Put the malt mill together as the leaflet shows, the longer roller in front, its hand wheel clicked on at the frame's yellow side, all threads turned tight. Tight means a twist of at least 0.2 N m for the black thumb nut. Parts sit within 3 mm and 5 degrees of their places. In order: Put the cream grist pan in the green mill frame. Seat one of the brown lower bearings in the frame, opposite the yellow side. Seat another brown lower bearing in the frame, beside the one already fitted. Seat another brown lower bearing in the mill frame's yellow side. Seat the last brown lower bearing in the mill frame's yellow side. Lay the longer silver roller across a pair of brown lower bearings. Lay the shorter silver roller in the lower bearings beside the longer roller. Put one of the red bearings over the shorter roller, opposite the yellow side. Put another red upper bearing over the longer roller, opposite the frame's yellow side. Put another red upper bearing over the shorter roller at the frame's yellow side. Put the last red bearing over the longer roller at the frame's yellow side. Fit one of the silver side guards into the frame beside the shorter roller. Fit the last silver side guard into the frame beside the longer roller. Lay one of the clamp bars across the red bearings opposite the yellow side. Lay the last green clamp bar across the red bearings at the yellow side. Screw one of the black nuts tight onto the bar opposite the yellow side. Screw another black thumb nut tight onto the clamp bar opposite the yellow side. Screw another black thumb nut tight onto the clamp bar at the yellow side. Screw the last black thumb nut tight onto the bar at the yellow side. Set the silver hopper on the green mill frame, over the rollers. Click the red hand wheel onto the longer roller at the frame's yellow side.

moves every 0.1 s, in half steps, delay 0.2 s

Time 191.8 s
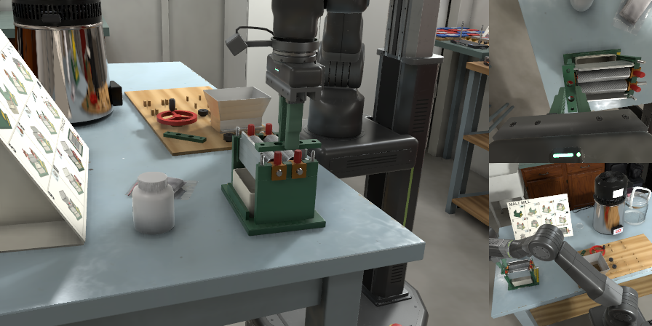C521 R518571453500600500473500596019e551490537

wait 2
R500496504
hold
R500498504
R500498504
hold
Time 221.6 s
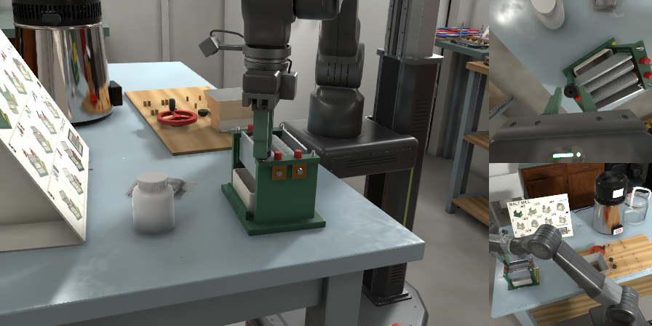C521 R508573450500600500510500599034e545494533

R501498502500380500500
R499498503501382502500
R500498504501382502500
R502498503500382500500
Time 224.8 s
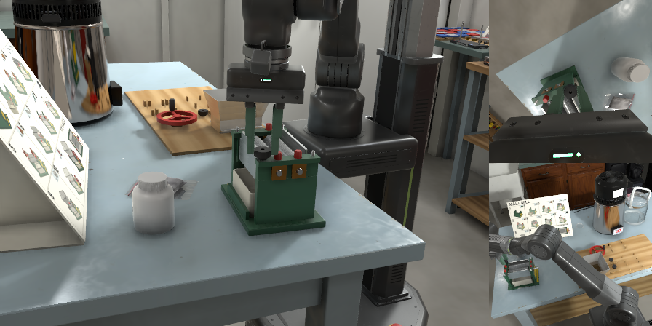C521 R508573450500600500401500516025e545494533

R502498503500620500500
R502498503498620501500
R502498503498618501500
R502498503500618500500
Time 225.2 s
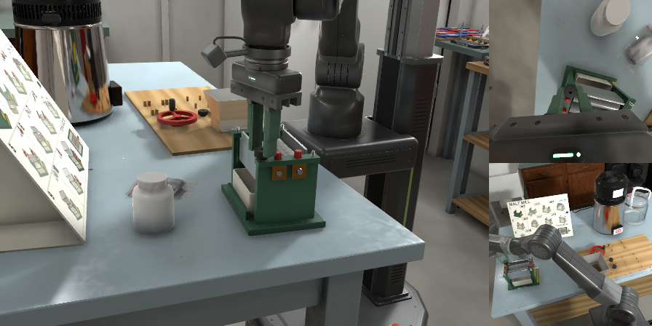C521 R508573450500600500451500587025e545494533

R502498503499618498500
R502498503497620499500
R502498503498620501500
R501498502498618501510
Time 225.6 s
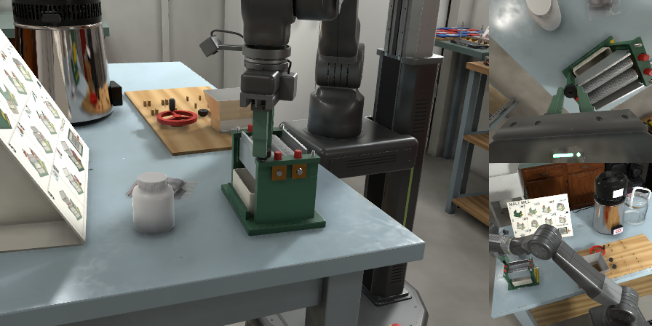C521 R508573450500600500536500593025e545494533

R501498502498618501509
R501498502498612501500
R501496502500570500500
R501496502500524500500
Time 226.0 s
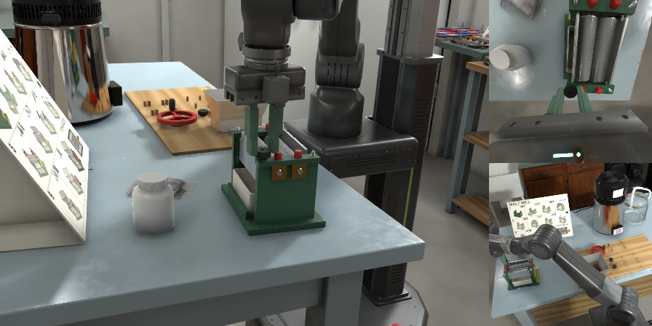C521 R508573450500600500595500530025e545494533

hold
hold
R502498503
hold
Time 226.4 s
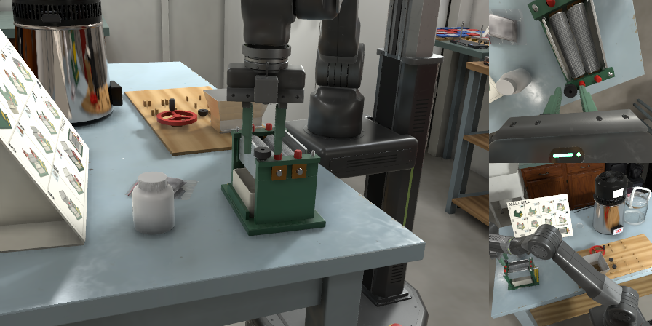C521 R508573450500600500600500499034e545494533

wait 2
R501498502500452500500
R501498502500402500500
R501498502500382500500
R502498503500380500500
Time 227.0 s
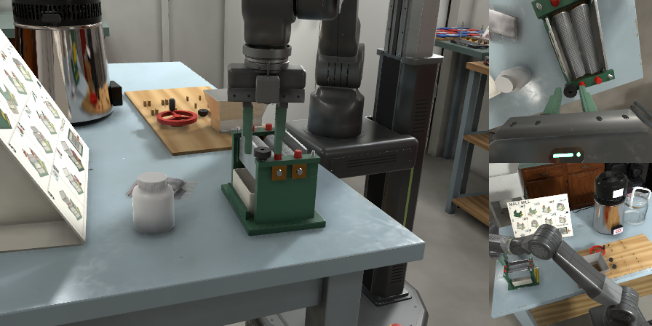C521 R508573450500600500599500513034e545494533

R502498503500382500500
R501498502500382500500
R499498503500380500500
R499498503500380500500
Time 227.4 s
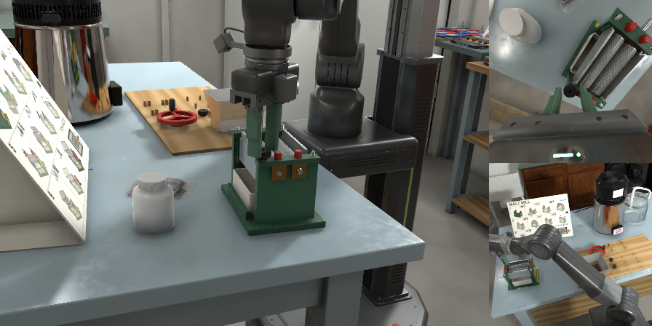C521 R508573450500600500552500585034e545494533

R502496503500382500500
R502498503500382500500
R501498502500382500500
R501498502500382500500
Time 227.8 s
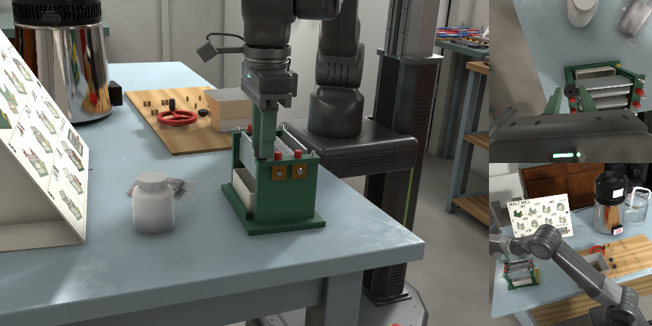C521 R508573450500600500466500594034e545494533

R501498502500380500500
R502498503500380500500
R500498504500382500500
R499498503500382500500
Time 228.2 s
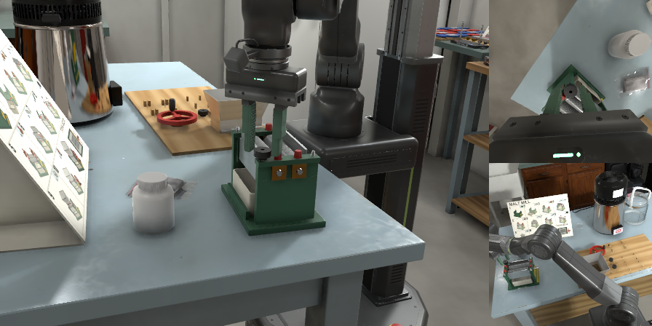C521 R508573450500600500405500532034e545494533

R501498502501382502500
R501498502501380502500
R502496503500380500500
R499498503500382500500
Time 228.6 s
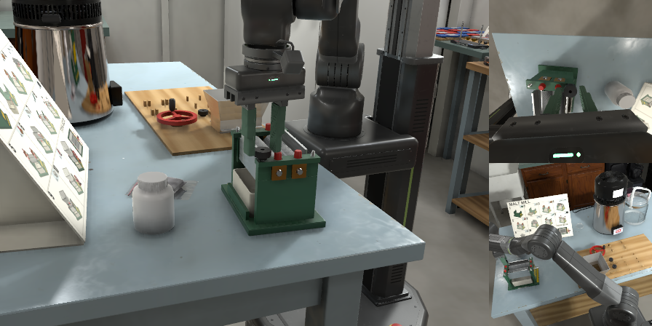C521 R508573450500600500415500447034e545494533

R501498502500382500500
R501498502500382500500
R502498503500382500500
R502498503500380500484
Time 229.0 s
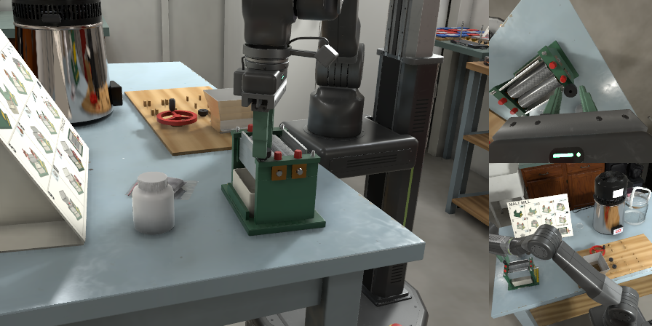C521 R508573450499600500489500401034e545494533

R501498502500380500500
R501496502500398500500
R501498502500480500500
R501498502498568501500
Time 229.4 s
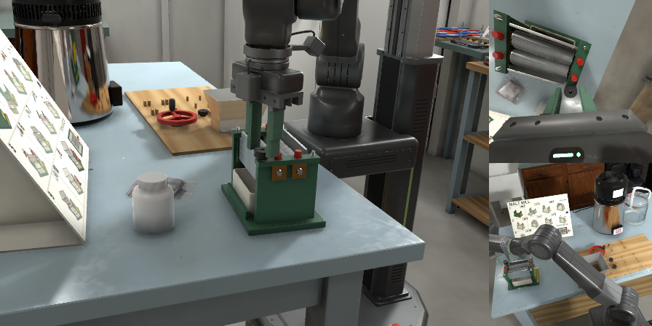C521 R508573450499600500571500429034e546494533

R501498502498612501500
R501498502499620498500
R501498502499620498500
R501498502498620501490
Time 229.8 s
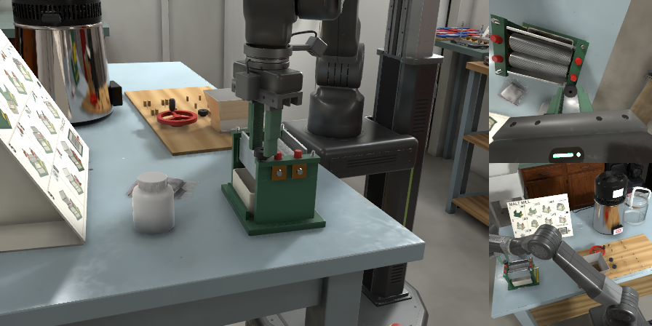C521 R508573450499600500549500413026e546494533

R501498502498618501500
R502498503498618501500
R502498503498618501500
R502498503500620500500
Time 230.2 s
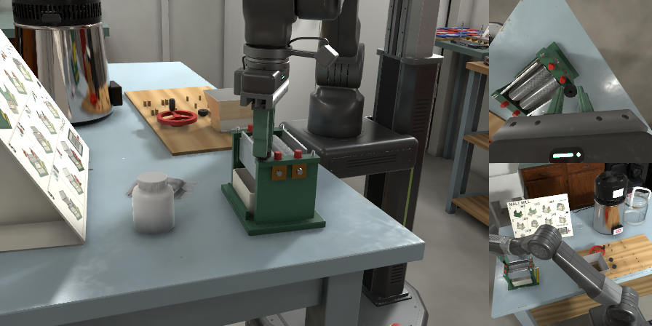C521 R508573450499600500462500407026e546494533

R502498503500620500500
R502498503498618501500
R502498503498618501500
R502498503500620500500
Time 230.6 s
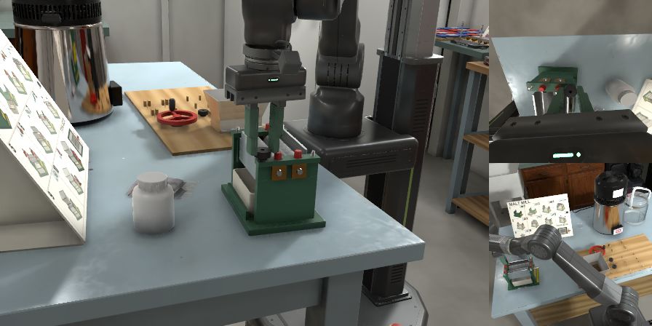C521 R508573450500600501404500472026e545494533

R502498503500620500500
R502498503500618500500
R502498503500618500500
R502498503500620500500
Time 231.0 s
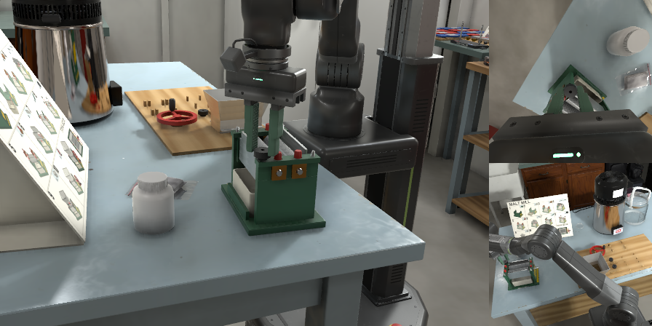C521 R508573450500600500418500557026e545494533

R502498503500620500500
R502498503500618500500
R502498503500618500500
R502498503500620500500
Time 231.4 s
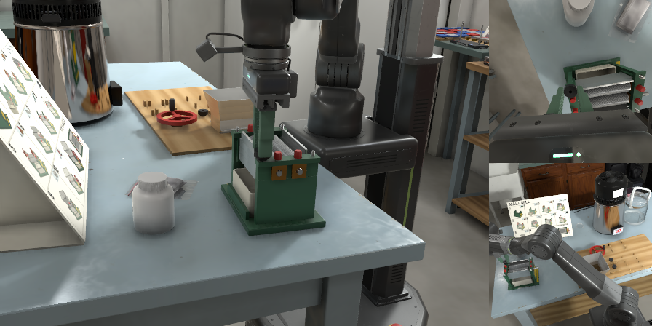C521 R508573450500600500493500600026e545494533

R502498503498620501500
R502498503498618501510
R501498502500618500508
R501498502500610500500
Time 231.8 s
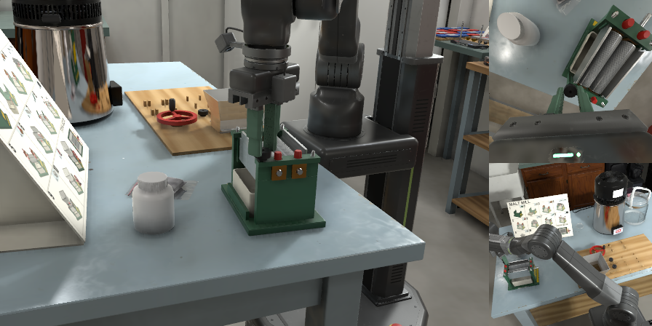C521 R508573450500600500573500568026e545494533

R501498502498570501500
R501498502498526501500
hold
hold
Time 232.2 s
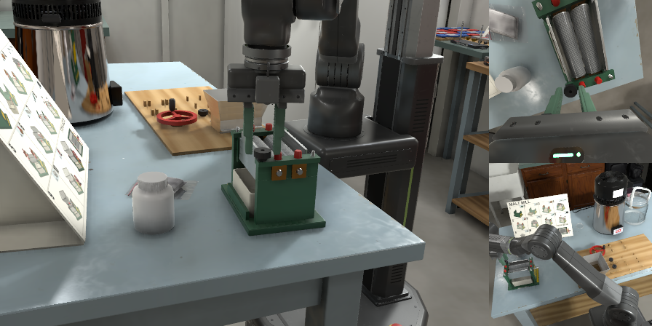C521 R508573450500600500600500501034e545494533

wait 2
R502498503500450500500
R502498503500400500500
R501496502500382500500
R501496502500382500500
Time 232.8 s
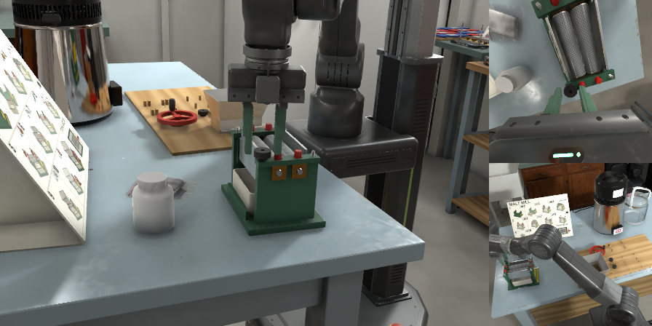C521 R508573450500600499599500513034e546494534

R501498502500382500500
R500500504500380500500
R500498504500380500500
R501498502500382500500
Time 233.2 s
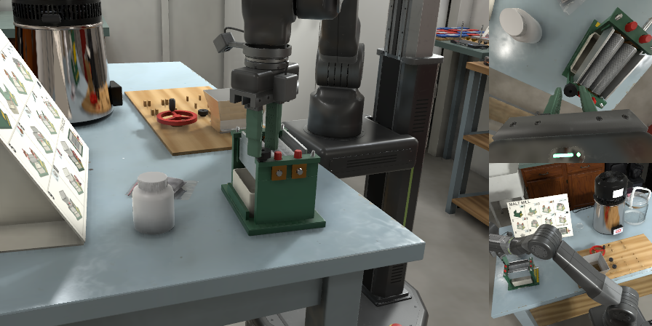C521 R508573450500600500552500585034e545494533

R501498502500382500500
R501498502500380500500
R502496503501380502500
R502498503501382502500
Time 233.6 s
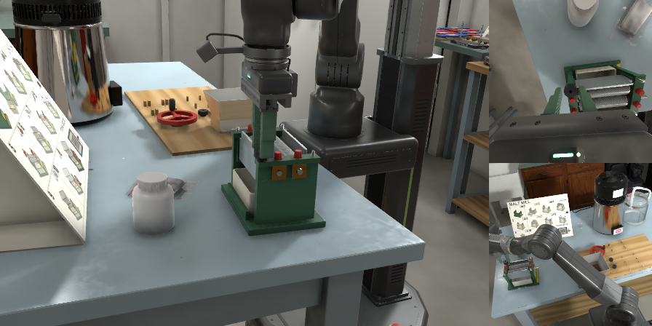C521 R508573450500600500466500594034e545494533

R501498502500382500500
R499498503500382500500
R499498503500382500500
R502498503500380500500
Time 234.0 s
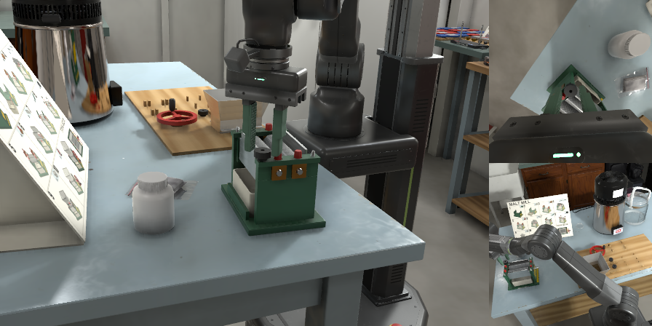C521 R508573450500600500405500532034e545494533

R502498503500380500500
R501498502500382500500
R501498502500382500500
R501498502500380500500
